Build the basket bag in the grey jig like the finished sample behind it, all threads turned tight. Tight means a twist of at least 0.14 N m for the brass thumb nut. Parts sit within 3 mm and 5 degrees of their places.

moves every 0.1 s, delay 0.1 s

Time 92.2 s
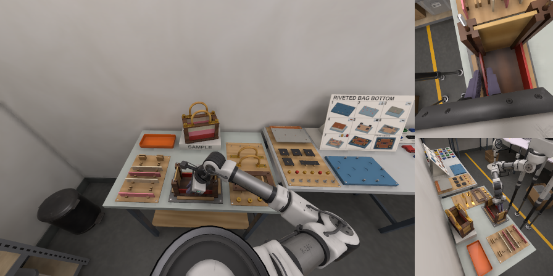C544 R479653326453588501503500600014e581611274

R487445499500500497500e496473533
R484446499500500497500e492470537
R475456499499500495500e483468548
R464470498499500493500e472466558
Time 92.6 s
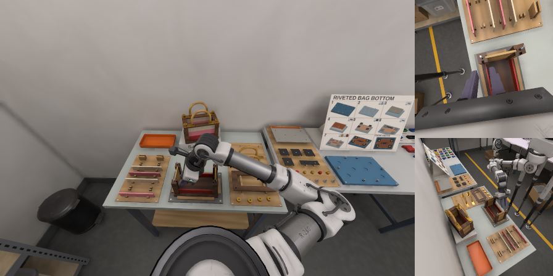C544 R472630325458591501504500600024e578597291

R454487498499500490500e459468566
R449501498500500489500e446473566
R448514498500500489500
R449524498500500490500
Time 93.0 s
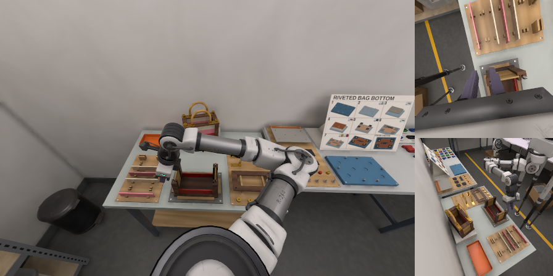C544 R455627325470595501504500600024e564587312

R451528498500500490500
R451528498500500490500
R451528498500500489500
R451528498500500489500
